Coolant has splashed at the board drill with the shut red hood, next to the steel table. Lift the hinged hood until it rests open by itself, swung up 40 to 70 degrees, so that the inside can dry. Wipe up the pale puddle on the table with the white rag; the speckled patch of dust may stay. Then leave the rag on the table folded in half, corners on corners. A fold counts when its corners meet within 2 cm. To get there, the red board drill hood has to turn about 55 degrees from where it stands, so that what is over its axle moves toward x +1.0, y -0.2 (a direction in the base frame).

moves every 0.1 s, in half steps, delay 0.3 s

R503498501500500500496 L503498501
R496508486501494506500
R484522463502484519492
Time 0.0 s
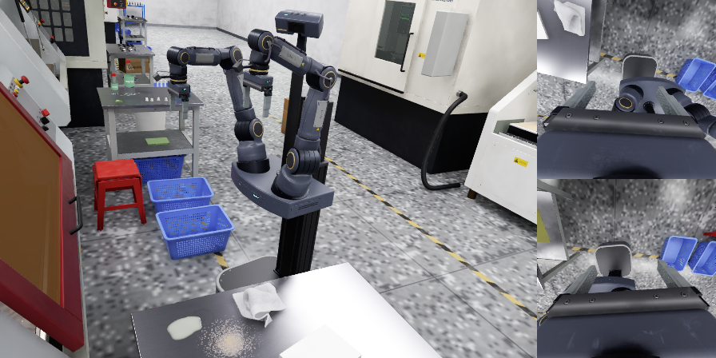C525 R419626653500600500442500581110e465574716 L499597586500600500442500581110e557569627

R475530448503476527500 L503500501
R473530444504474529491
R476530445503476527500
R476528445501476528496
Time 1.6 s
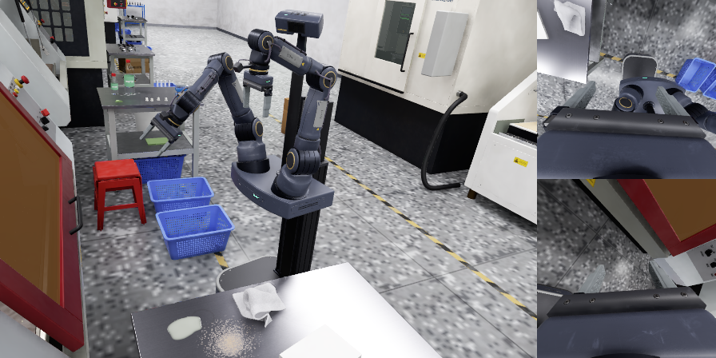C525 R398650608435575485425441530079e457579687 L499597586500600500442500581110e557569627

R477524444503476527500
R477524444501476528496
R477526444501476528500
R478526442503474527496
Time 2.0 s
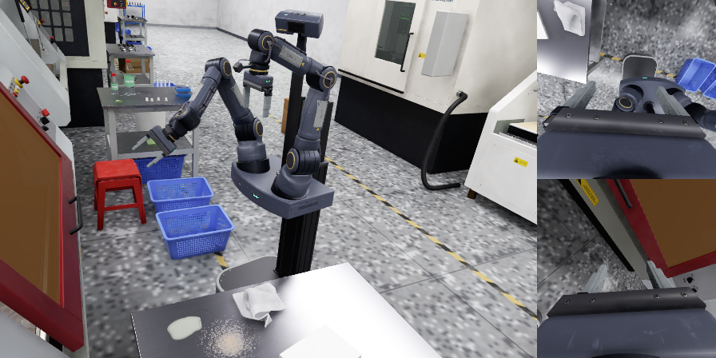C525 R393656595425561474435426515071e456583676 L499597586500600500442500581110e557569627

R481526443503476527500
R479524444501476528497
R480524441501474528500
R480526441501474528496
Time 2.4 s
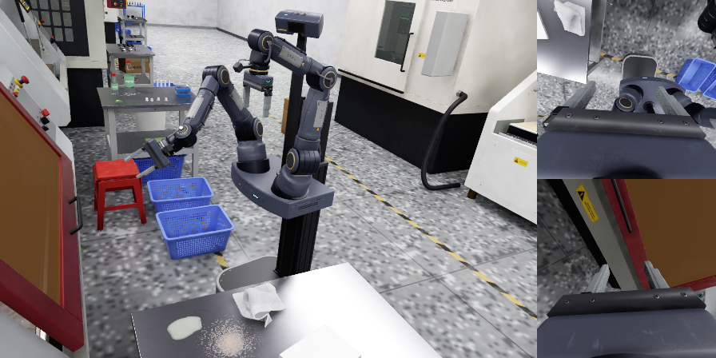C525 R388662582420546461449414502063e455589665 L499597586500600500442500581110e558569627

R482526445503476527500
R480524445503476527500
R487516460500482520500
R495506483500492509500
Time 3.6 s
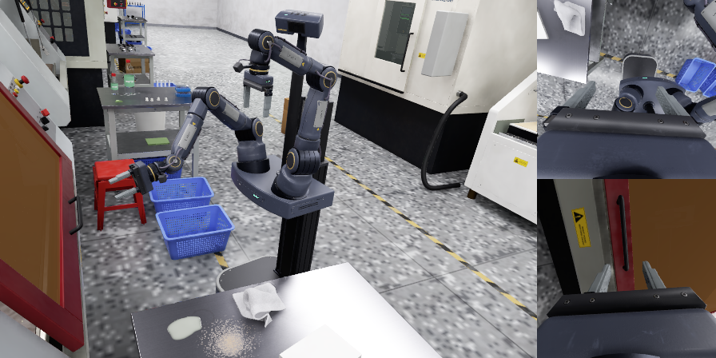C525 R376673559424524440478403489056e446609650 L499597586500600500442500581110e558569627

R442516458500500500500
R449514464
R458510469
R473506479
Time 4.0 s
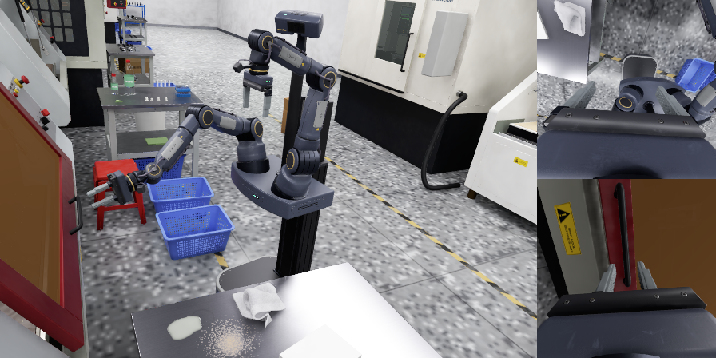C525 R361678548423524440478403489038e442627642 L499597586500600500442500581110e558569627

R490500491
hold
R502496504500500500462
hold
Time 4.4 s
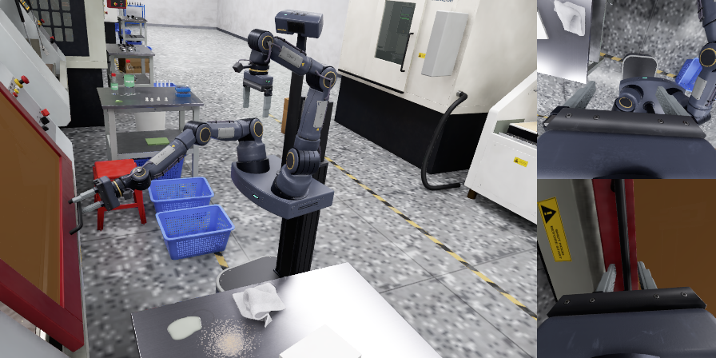C525 R354680543423524440478403489038e441640639 L499597586500600500442500581110e558569627

hold
hold
hold
hold
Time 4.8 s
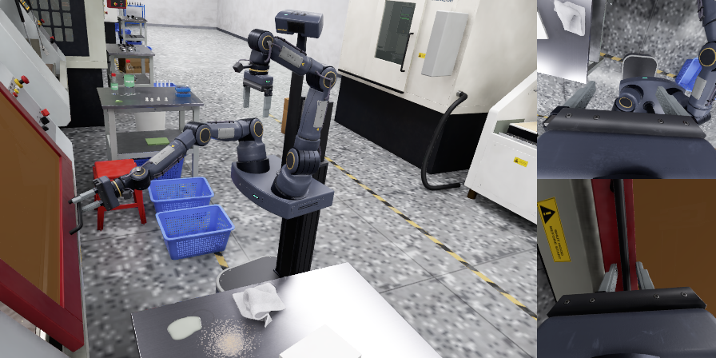C525 R355680543424524440478403489018e441640639 L499597586500600500442500581110e558569627

hold
hold
hold
hold
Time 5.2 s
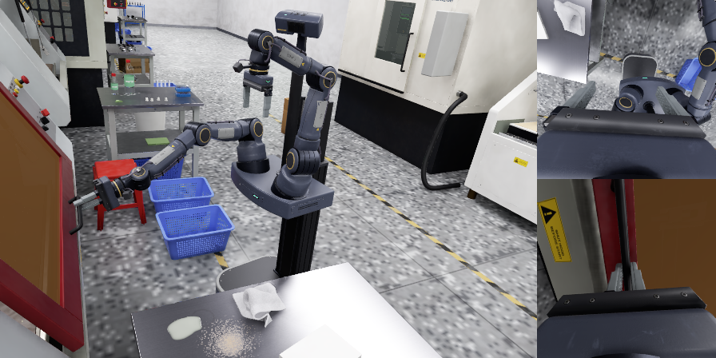C525 R355680543424524440478403489014e441640639 L499597586500600500442500581110e558569627

R517482510
R538466520
R561444530
R574430537
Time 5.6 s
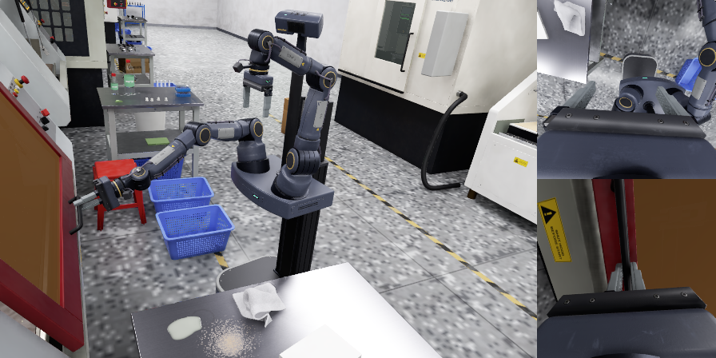C525 R355679543424525440477403489014e442637639 L498597585500600500442500581110e558569627

R575426537
R574422537
R574418537
R568418535
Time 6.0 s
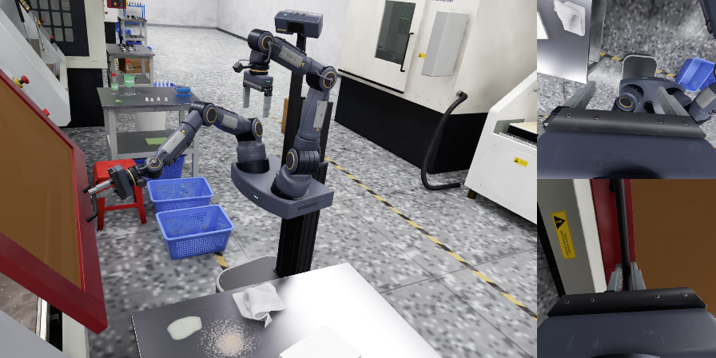C525 R370667550424525441477403489014e449613645 L499597586500600500442500581110e558569627

R566416534498500505500
R563416533
R561412534498500505500
R559410533497500508500
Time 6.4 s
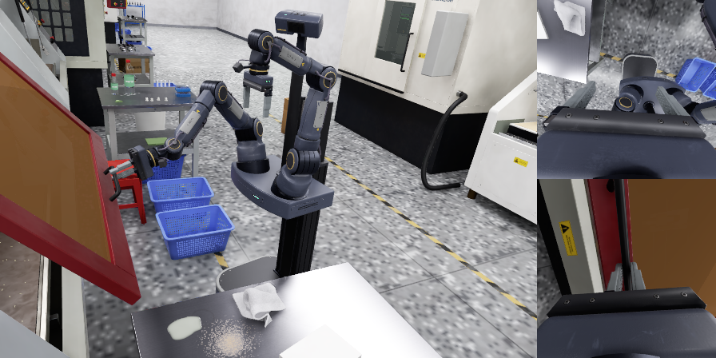C525 R387647558423525441477403489014e458595655 L499597586500600500442500581110e558569627

R559406533497500508500
R556404532498500510500
R551404532496500511500
R551400530496500511500
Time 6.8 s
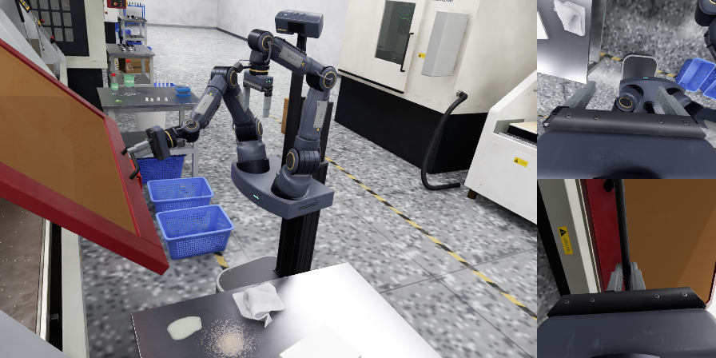C525 R399631564423522440479403491014e467583666 L499597585500600500442500581110e558569627

R548398529498500510500
R545396528498500510500
R543394527498500510500
R538392527498500510500
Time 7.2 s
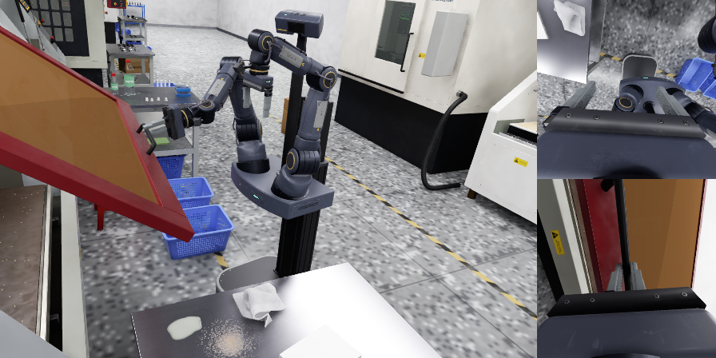C525 R411611569422518440484402493014e473576677 L499597585500600500442500581110e558569627

R536390526496500511500
R533390525496500511500
R530390524496500511500
R528386523498500510500
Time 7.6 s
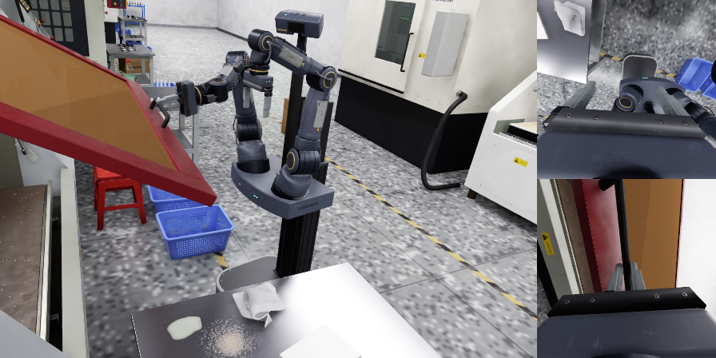C525 R421586574422512439488401495014e476572687 L499597586500600500442500581110e558569627

R525384522498502510500
R522384521496502511500
R519384518496500511500
R516382517496500511500
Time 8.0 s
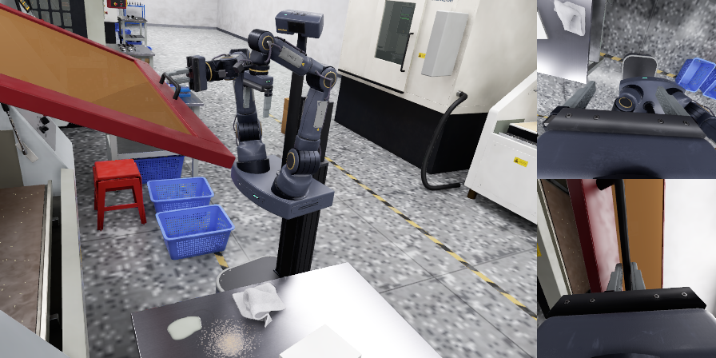C525 R428563577421508439492400497014e478571691 L499597585500600500442500581110e557569627

R512380517496502511500
R508382514496502511500
R506388513496502511500
R505396511
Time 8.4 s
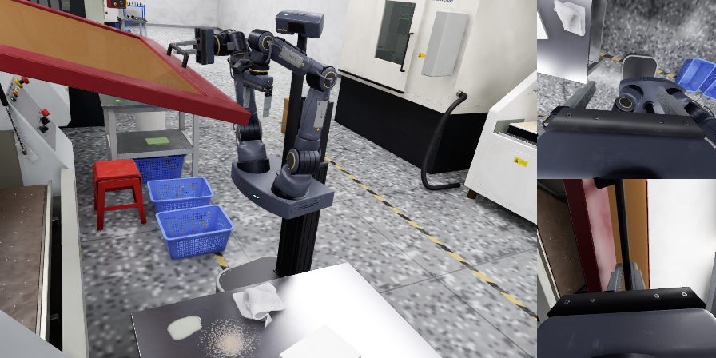C525 R432540579421504439497400499014e480572687 L499597586500600500442500581110e557569627

R500426511497502508500
R497468508
R497490508
hold
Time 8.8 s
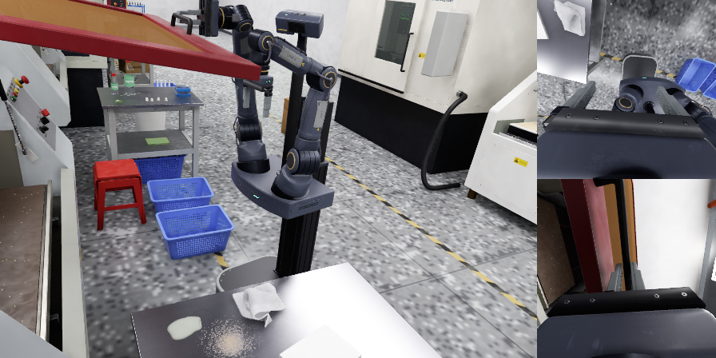C525 R434522580421500439500400500014e483575674 L499597585500600500442500581110e557569627

R497496508499500503520
hold
hold
hold
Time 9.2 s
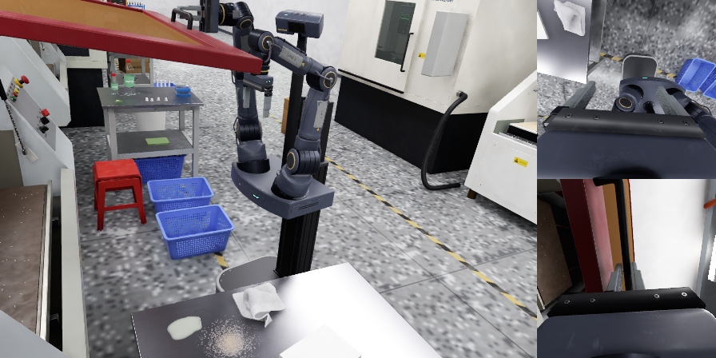C525 R434522580421499439501400501014e483575674 L499597585500600500442500581110e557569627

hold
R500500500501500502500
hold
hold
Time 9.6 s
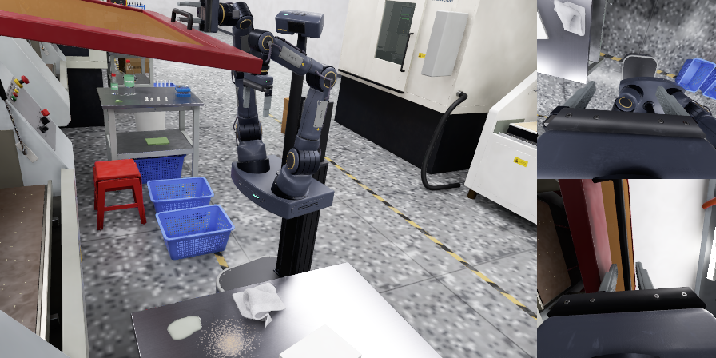C525 R433522581421498439501400501034e482575675 L499597586500600500442500581110e557569627

R502498504
R526496515
R560492532
R580496541499500498500
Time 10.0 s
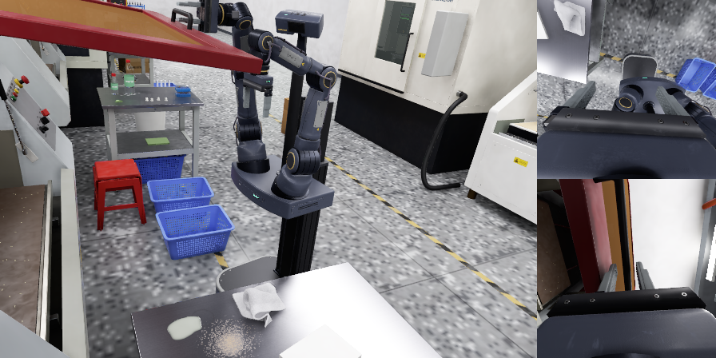C525 R434522580421498439502400500034e482575674 L499597586500600500442500581110e557569627

R577506540500498496500
R561530530500496489500
R545556522499492483500
R533582516499488478500
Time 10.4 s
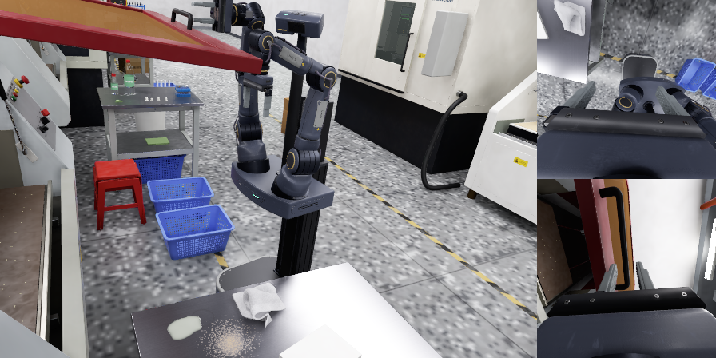C525 R449523588422500438499400501034e487572684 L499597586500600500442500581110e557569627

R525600513499486474500
R519610509500486470500
R512610508499486468500
R508604508499484468500
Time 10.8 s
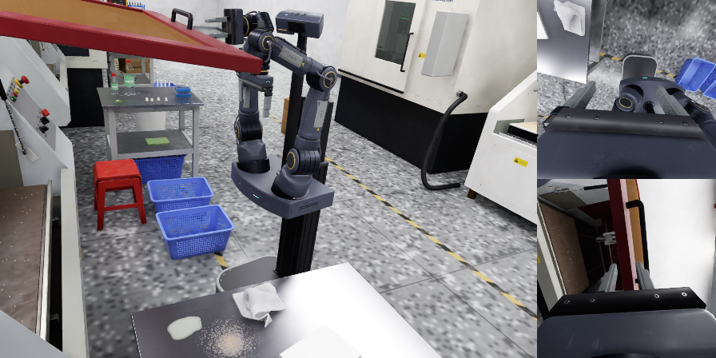C525 R456539591427510432485401501034e485569698 L499597586500600500442500581110e557569627

R501600508500484465503 L501500502500500500497
R492596508500484465500 L505524482496496502500
R488590508499482468500 L512558458494488505493
R486590508500482465500 L516580443490484507500
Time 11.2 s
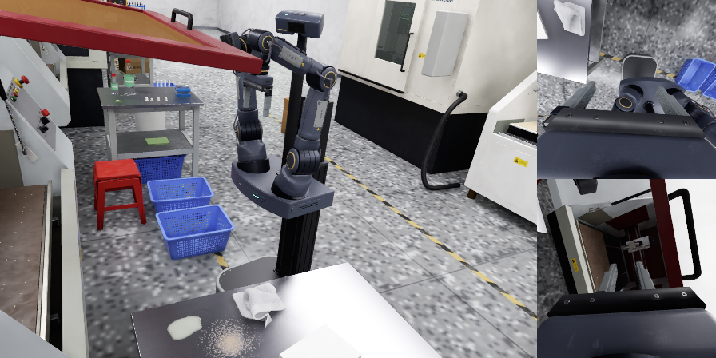C525 R457565592442528424458409499034e479570710 L499597585500600500442500581110e557569627

R484584509500484465500 L515582441490486507489
R483586510498484466500 L517580440490486507500e502502514
R484586509498482466503 L516580438490484507497e496500511
R486586508500482465500 L515580441488484508500e495500502
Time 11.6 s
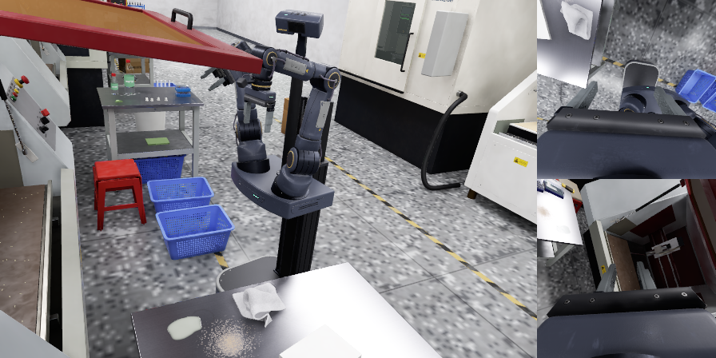C525 R453585594461539417437423493037e476572719 L502615573496600493433502575099e561570628

R486582508501484467500 L515578441488486508496e497498493
R486578508499484468500 L516574443490486507500e495498485
R488576508497484469500 L515572445492486506500
R488574508498484470500e477504488 L514570448490486507496
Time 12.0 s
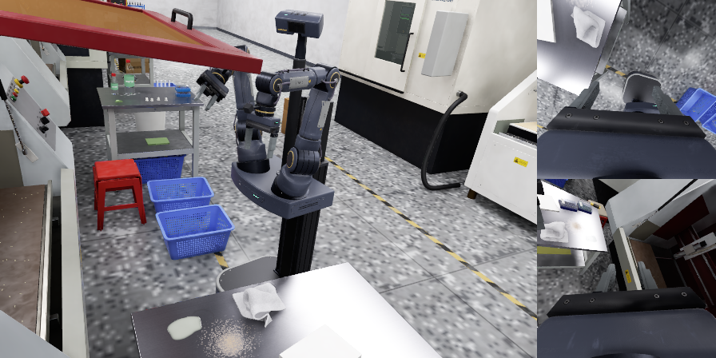C525 R450604595483546413421441485040e475573723 L505633559492599485425504566092e561569628

R487578510500484470503e467506484 L517574444490486507500
R485576511499484468500 L516574443490486507497
R484580509498482466500 L515580441491484509500
R486580508497482464500 L517582440490484507496
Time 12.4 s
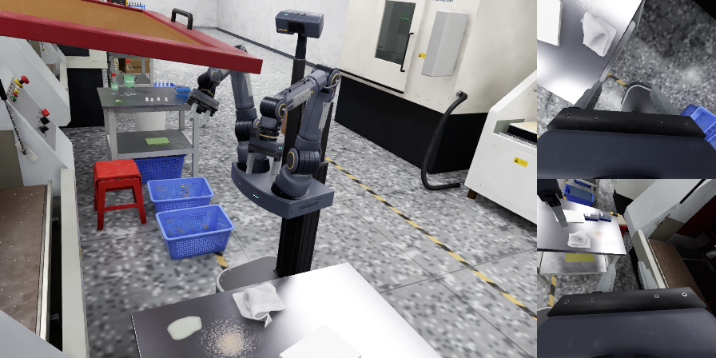C525 R446621597504547412411461476040e470573721 L508649547489597478418504557085e560569621

R485578511498484466500 L519580439490484507500
R483580512498484466500 L518580437488484508496
R483580512498484466500 L515580436488484508500
R487570510498486470503 L514580439488484508497
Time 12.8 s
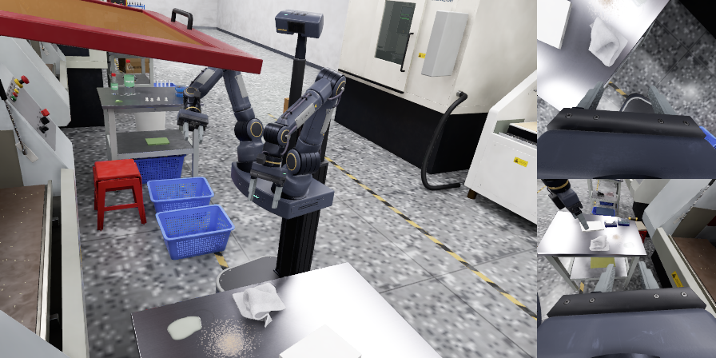C525 R443638599527541413408484465043e458577714 L512667533488594470412504547077e566573603

R492540508499490483500 L516580438488484508500
L517580440488484508496e514556419
R503498503500500500500 L520578441490484507500e510558423
L518570446492486506500e503554437
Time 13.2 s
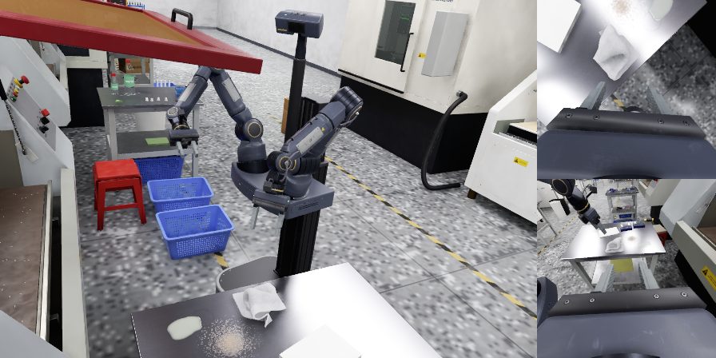C525 R440650600541534415410500457043e444584707 L514683521486591462407502537074e576585580

L509538470493492503500
R499498503
hold
hold
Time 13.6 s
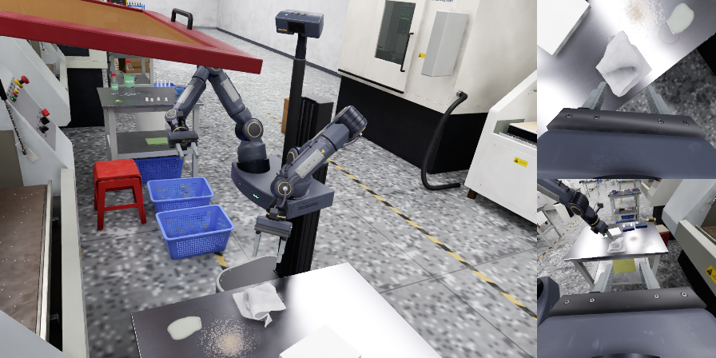C525 R440651600541534415410500457046e444585707 L517698511486588456404500529070e577595568

L502498499
hold
L501498502
hold
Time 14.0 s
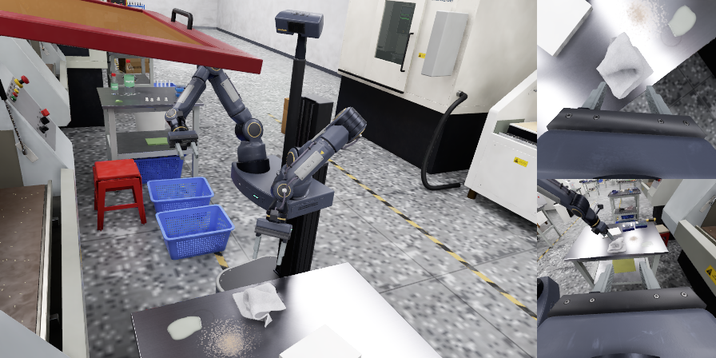C525 R440650600541534415410500457046e444584707 L517697511487588455404500529070e577595568

hold
hold
hold
R502498504 L501496502
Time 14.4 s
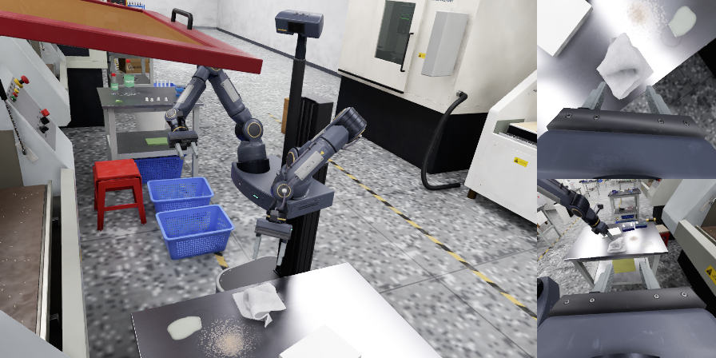C525 R440650600541534415410500457046e444584707 L517697511487588455404500529070e577595568

L502494504
hold
R502498504 L501498502
hold
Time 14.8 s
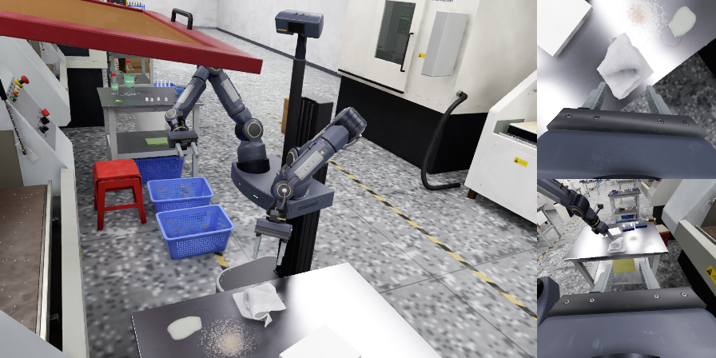C525 R440650600541534415410500457046e444584707 L517697511487588455404500529070e577595568

hold
L494522487
L485552465
L480566456
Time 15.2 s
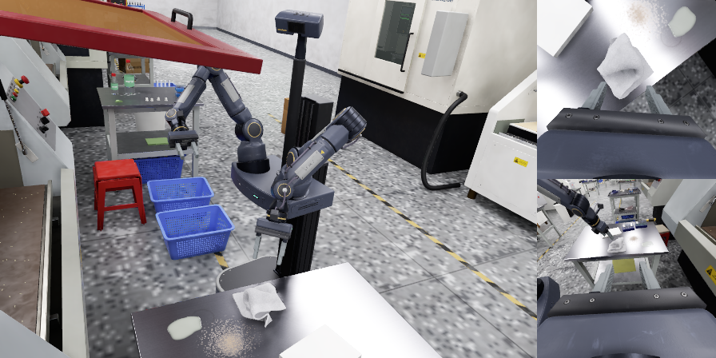C525 R440650600541534415410500457046e444584708 L517697510487588455404500529070e577595568

L481566458
L487558466e490562454
L490550474
L493542479
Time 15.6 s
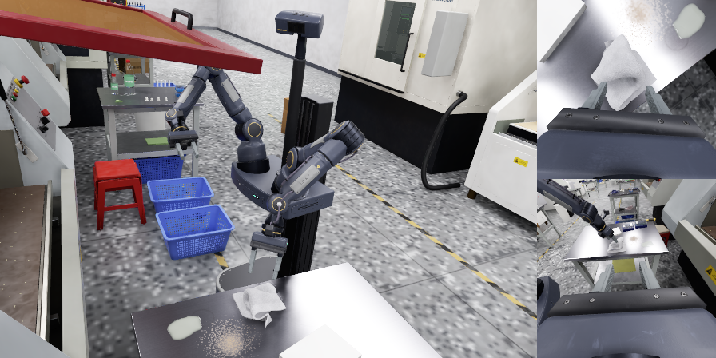C525 R440650600541534415410500457046e444584708 L514710502487588455404500529070e574607556

L494540481
L496528486
hold
hold
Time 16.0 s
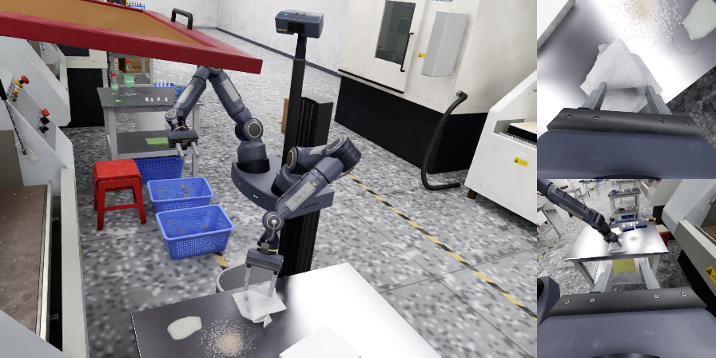C525 R440650600541534415410500457046e444584708 L512721496487588455404500529070e572617550

L502496504500500500490
L501498502500500500490
L501498502500500500490
hold
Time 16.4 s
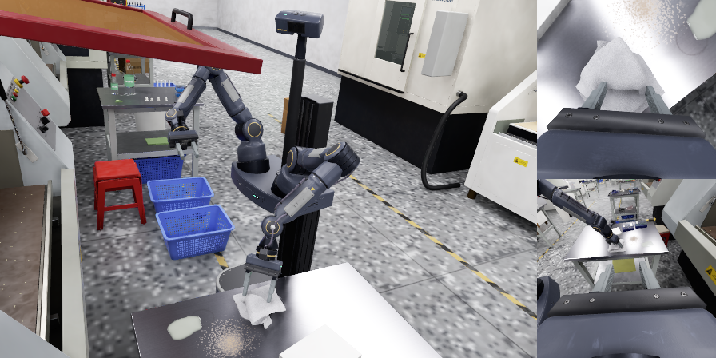C525 R440650600541534415410500457046e444584708 L512722496487588455404500529070e572619549

L499498503500500500490
L499498503500500500490
L501498502500500500490
L501498502500500500490
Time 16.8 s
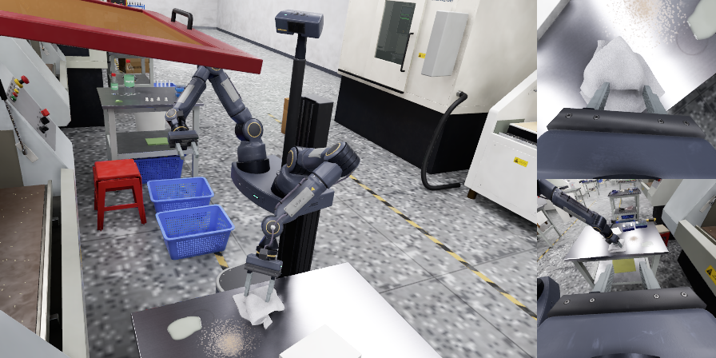C525 R440650600541534415410500457046e444584708 L511722496487588455404500529050e572619549

L501498502500500500490
L501498502500500500490
L501498502500500500490
L501498502498500501490
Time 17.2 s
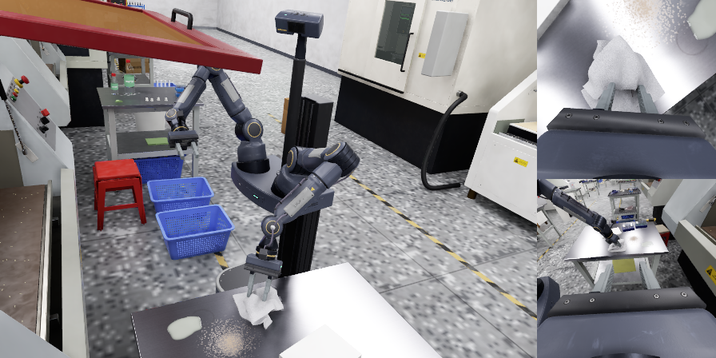C525 R440650600541534415410500457046e444584708 L511722496487588455404500529030e572619549

L501498502498500501490
L501498502500500500490
L501496502500500500493
L499496503500500500494
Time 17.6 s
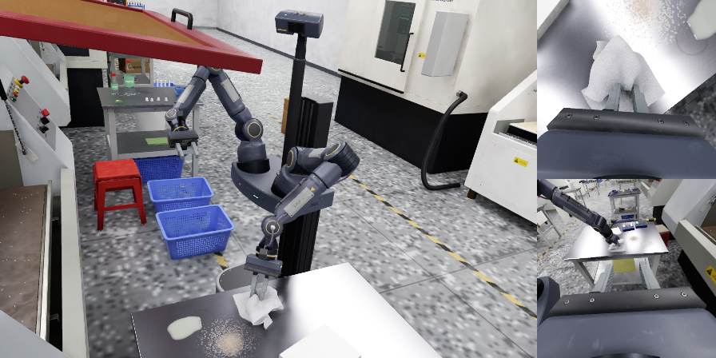C525 R440650600541534415410500457046e444584708 L512722495487588455404500529011e572619549

hold
hold
hold
hold
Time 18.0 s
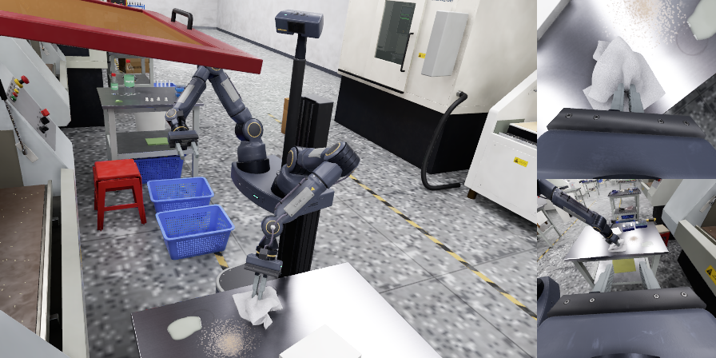C525 R440650600541534415410500457046e444584708 L511722495487588455404500528008e572619549

L486460489
L470424472e491474510
L454426461498504501500e485490500
L446448452498508501500e476514486
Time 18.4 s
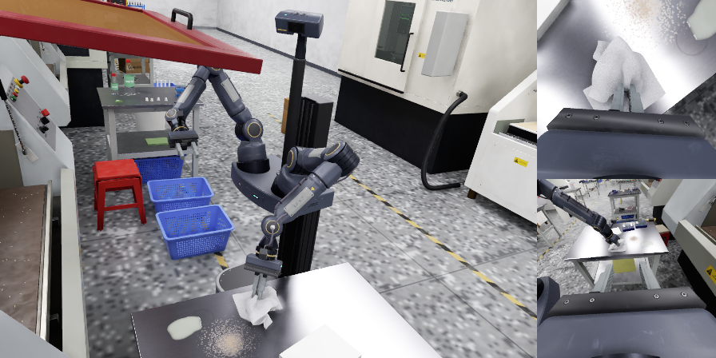C525 R441650600541534415410500457046e444584708 L510719494487588455404500528008e571617550

L434474440496512502500e464538474
L426494432495516502500e455556468
L422500432495516502500e447562469
L422500432493516503500e441566471
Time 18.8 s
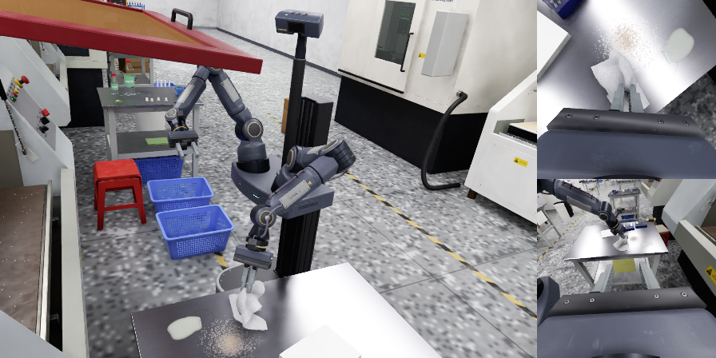C525 R440650600541534415410500457046e444584707 L498708483484588455406500533008e566619547

L424502433493516503500
L427506434493516503500
L438512444495514502500
L447522456496510500500
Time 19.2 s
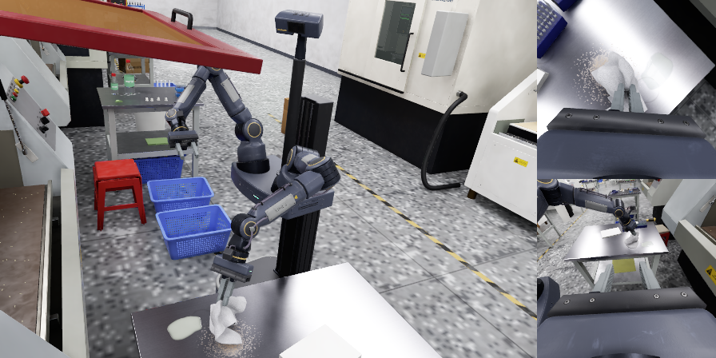C525 R440650600541534415410500457046e444584708 L481709468477586454410499544008e554633541

L461532467496506500500
L472540477496504502500
L481544482
L485544485
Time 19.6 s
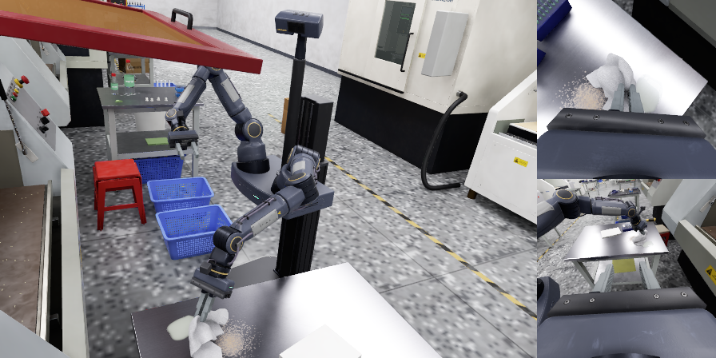C525 R440650600541534415410500457046e444584708 L469715457473584454414500550008e539647540

L490526493
L498508501
hold
L503502503
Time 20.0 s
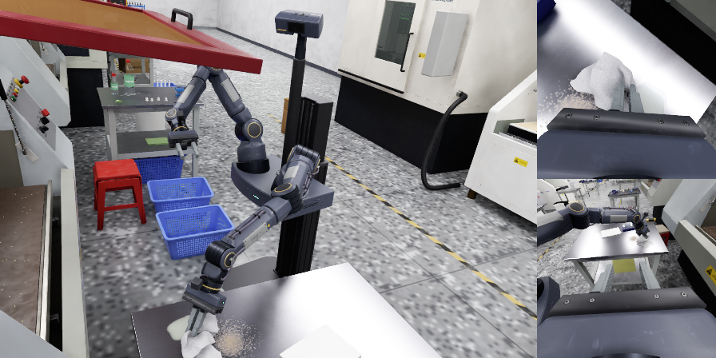C525 R440650600541534415410500457046e444584708 L466722454472584453414500550008e530656541

hold
L502502504
L481502522
L455502546
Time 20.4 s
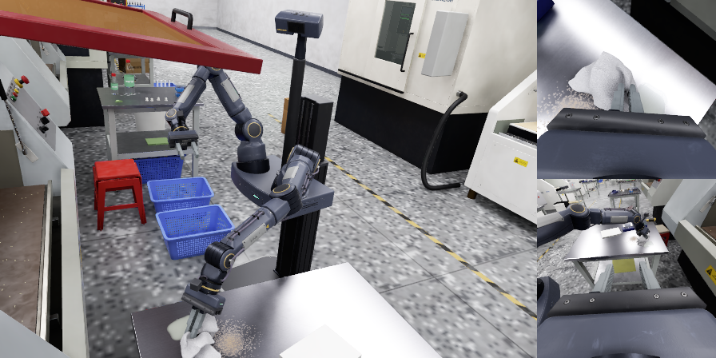C525 R440650600541534415410500457046e444584708 L466722454472584453414500551008e530656541

L439500560e486486502
L437498561e477492503
L447498554
L463498545
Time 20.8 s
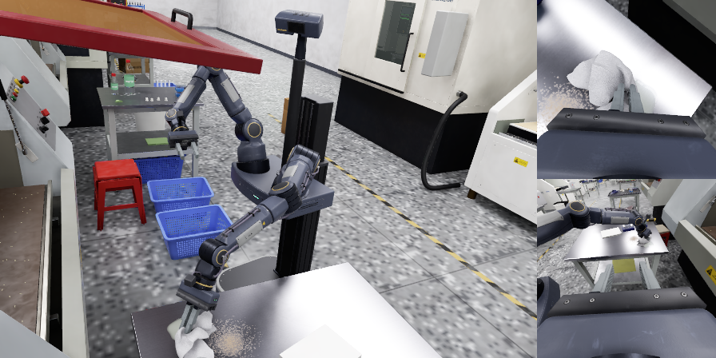C525 R440650600541534415410500457046e444584708 L458723461472584453414500550008e529653542

L499500522
L536500502
L565498484
L575498477
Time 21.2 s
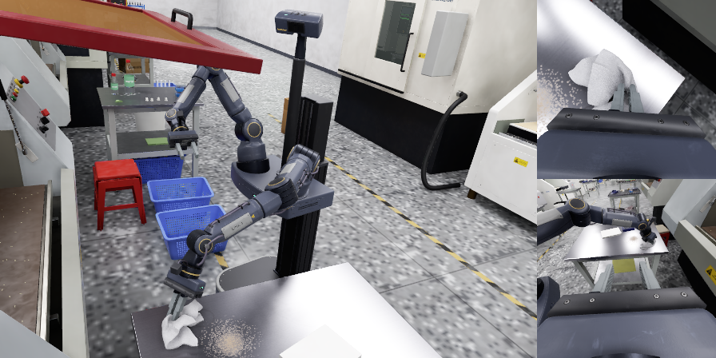C525 R440650600541534415410500457046e444584708 L450723470472584453414500550008e527650542

R501498502 L570498480
L551500491
L515498513
L479498536e496496500
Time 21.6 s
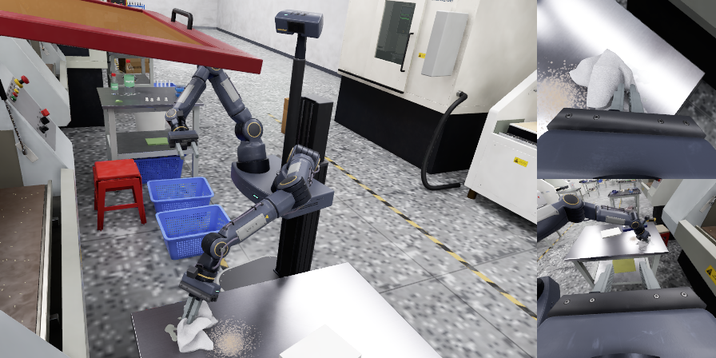C525 R440650600541534415410500457046e444584708 L466723465472584453414500550008e539647540

L450498551e473494503
L441500555e464490507
L452498550e468490506
L471498539e482492504
